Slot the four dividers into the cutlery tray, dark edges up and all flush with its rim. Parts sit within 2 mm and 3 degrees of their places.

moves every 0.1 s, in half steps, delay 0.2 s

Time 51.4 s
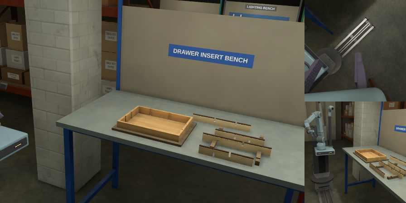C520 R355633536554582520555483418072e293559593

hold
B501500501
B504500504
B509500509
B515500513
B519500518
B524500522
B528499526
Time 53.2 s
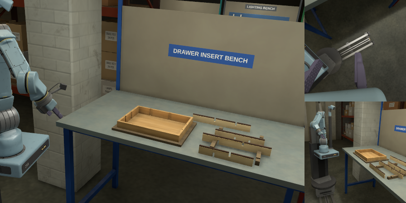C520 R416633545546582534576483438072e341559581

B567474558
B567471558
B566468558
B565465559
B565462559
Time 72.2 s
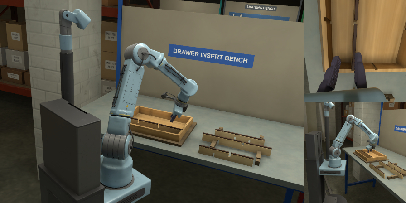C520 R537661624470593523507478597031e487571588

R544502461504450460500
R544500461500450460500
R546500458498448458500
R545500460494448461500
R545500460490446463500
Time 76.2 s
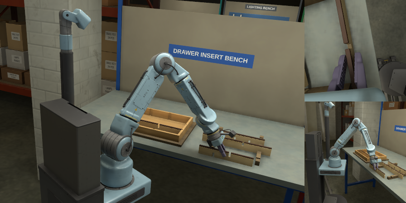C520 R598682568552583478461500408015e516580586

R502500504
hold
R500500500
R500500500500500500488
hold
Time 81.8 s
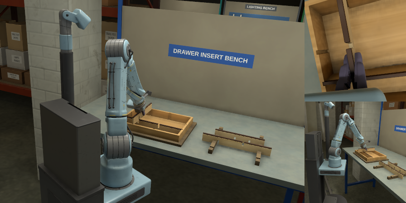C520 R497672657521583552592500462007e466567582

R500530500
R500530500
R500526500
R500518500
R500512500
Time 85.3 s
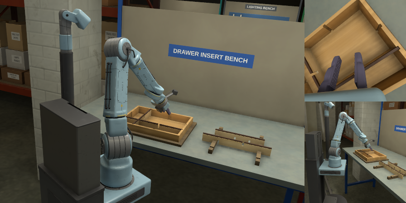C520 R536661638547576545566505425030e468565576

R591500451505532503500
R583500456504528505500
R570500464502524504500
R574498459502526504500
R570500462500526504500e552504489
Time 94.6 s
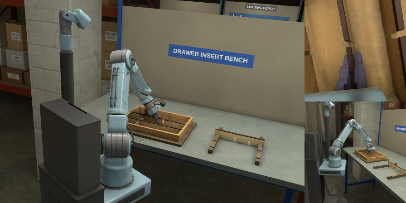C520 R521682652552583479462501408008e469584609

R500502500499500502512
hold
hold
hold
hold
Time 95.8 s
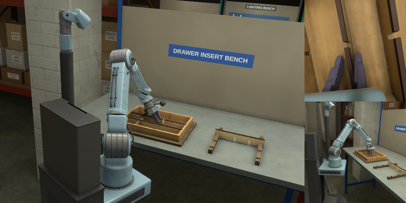C520 R521679651552583479462500408024e469582607

R546428484508496491500
R582456472512496484500
R602480463514496483500
R606494464514494483500
R609498460512494484500
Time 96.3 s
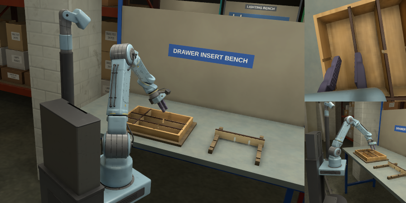C520 R530661648558580485464508407030e471574595

R605500463510494488500e525502502
R606500461509496489500
R606498461505498492500
R606498461503498495500
R606498461
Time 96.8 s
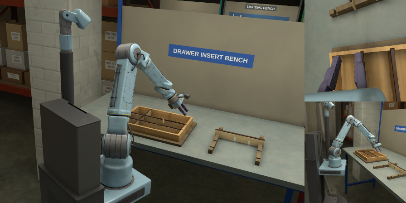C520 R559660637568573496470522407030e479573594

R606500461500500500500
R604500460499500502500
R604500460497502505500
R602500459493504507500
R601502460491504511500
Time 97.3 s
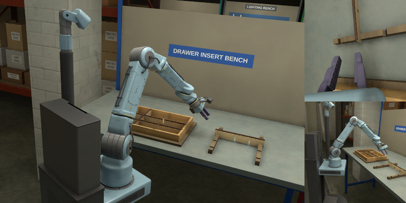C520 R588660627569572497471523407030e496576594

R600500459490504512500
R598500458489504514500
R593502462488504516500
R580502468488504516500
R565504473489504514500
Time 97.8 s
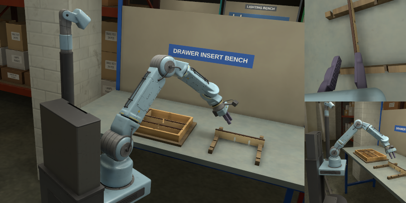C520 R616660616561578487465512407030e520584588

R540516483492504509500
R520526491
R506518499
hold
hold
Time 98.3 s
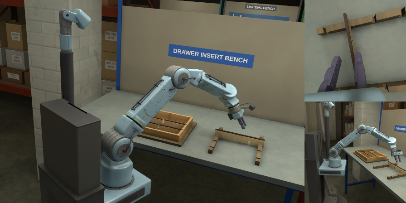C520 R630664609552583478461500408030e535594587

hold
R501512503
R502524504
R502536504
R501544503500498500494
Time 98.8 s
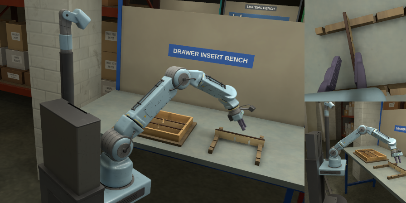C520 R630665609552583478461500408030e535595587

R501554503
R501558503500500500487
R502544504
R501530506500500500495
R501514506
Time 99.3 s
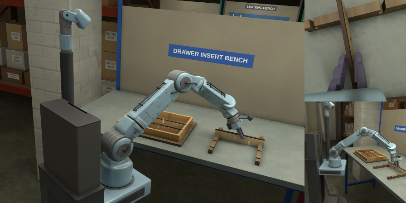C520 R631679610552583479462500408017e538600590

R501506506
hold
hold
R500500500500500500488
hold
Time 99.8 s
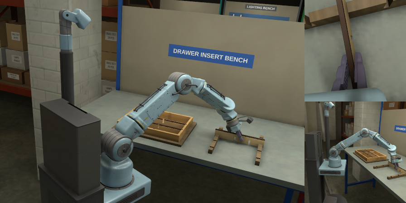C520 R631682612552583479462500408012e539602591

hold
hold
hold
hold
R500478500
R498454499
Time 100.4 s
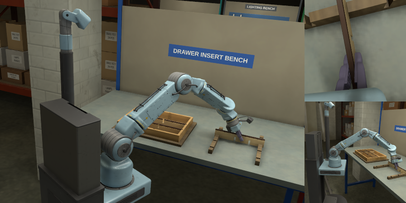C520 R631682612552583479462500408007e539602591

R492428502500504500500
R477418507500510500500
R439440518500526500500
R404472524500542500500
R386492529500548500500e429482552
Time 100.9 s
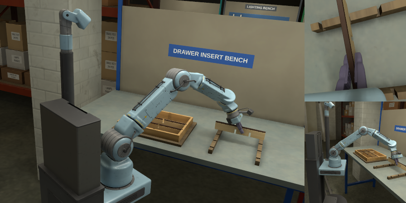C520 R629668612551583477459500409007e535596590

R382498529500550500500e430486550
R381500530497550501500
R383502530497550501500
R382502532500550500500
R380500532500550500500
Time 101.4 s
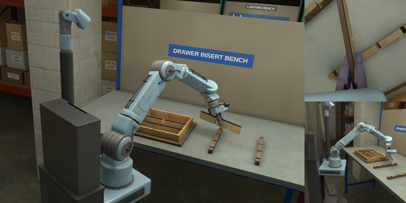C520 R600664619538583458425501434007e517591601

R380500532499550502500
R379500534499550502500
R381502533500550500500
R380502535500552500500
R380502535499552502500
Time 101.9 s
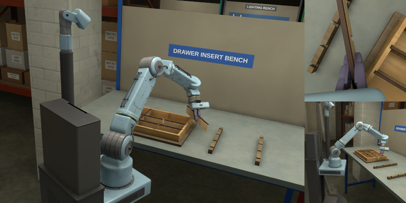C520 R568664628515583446404500474007e503589607

R381500533499550502500
R387500532499546502500
R398500530500542500500e459498509
R414502526500536500500
R435504520500528500500
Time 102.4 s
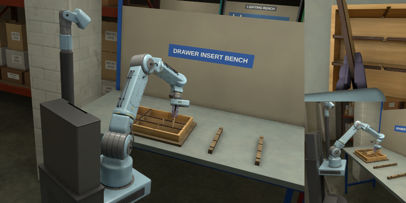C520 R537664637490583445402500518007e493588610

R465514511499516502500
R487522506
R499518502
hold
hold
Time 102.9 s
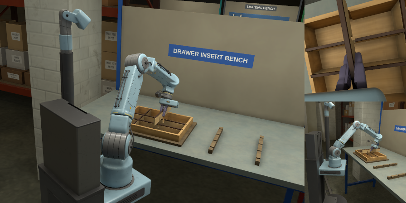C520 R523667641478583448408500538007e487588612

hold
R500508500501500498500
R499516502
R499514502
R502510501
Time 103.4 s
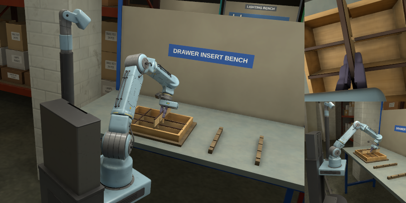C520 R523669641479583448408500538007e487589612

R500506500
R500508500
R500508500
R500508500
R500506500
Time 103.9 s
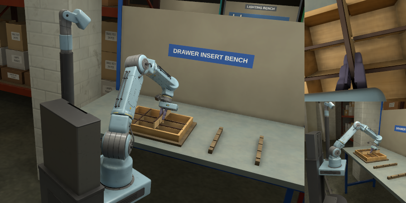C520 R522672641479583448408500538007e487590613

hold
hold
hold
R500512500
R500524500
R500532500
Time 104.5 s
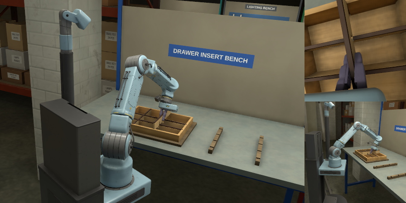C520 R522673642479583448408500538007e487590614

R500532500
R500528500
R502524501
R500518500
R500512500
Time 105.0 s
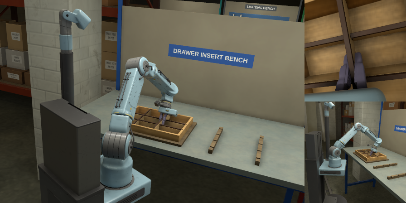C520 R522680642479583448408500538007e488593616

R500506500
hold
hold
R500500500
hold
hold
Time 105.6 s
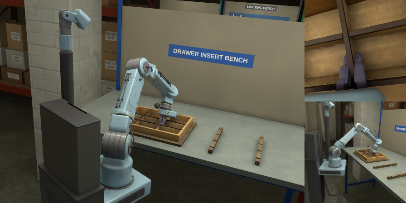C520 R523683642479583448408500538007e488595618

hold
R500500500500500500513
hold
hold
hold
hold
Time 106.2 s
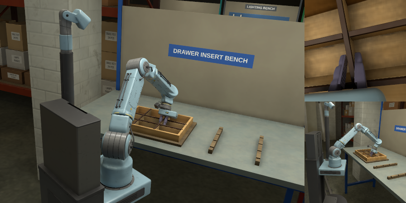C520 R523683642479583448408500538020e488595617

hold
R496500502500500500504
R493496503
R493476503
R497454501
R500432500
R499418497502500501540
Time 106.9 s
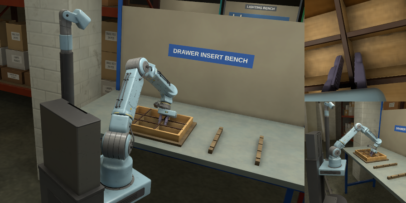C520 R522681642479583448408500538024e488594617

R494414487502500501540
R489418476500500500540
R483430470497500501529
R484446466
R484468469
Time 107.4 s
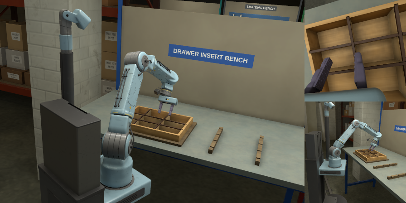C520 R520660639479583449408500538057e486583606

R485482471
R490492482
Re492496497
hold
hold
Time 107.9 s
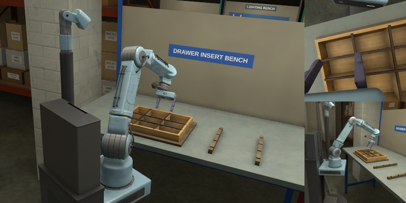C520 R517651632478583448408500538072e483576598

hold
hold
hold
hold
hold
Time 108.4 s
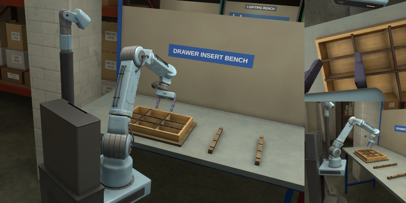C520 R517651632478583448408500538072e483576598

hold
hold
hold
hold
hold
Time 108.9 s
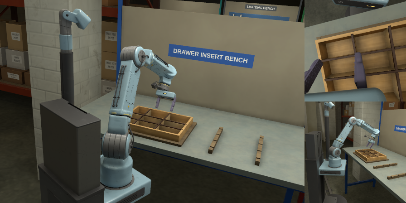C520 R517651632478583448408500538072e483576598

done
